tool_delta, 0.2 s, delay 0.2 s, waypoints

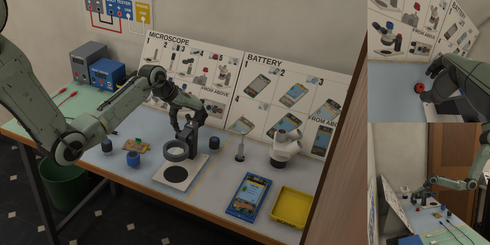R 21 794 1072, 1 100 0, 93 -1 36, 53, tips 19 20 149, 31 92 150, 8 92 150, -14 49 80. Base. Camera 863, 1 59 81, 100 -1 0

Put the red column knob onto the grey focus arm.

R500499547500500500494t500503500i500497500m500497500r500500500 B500500500
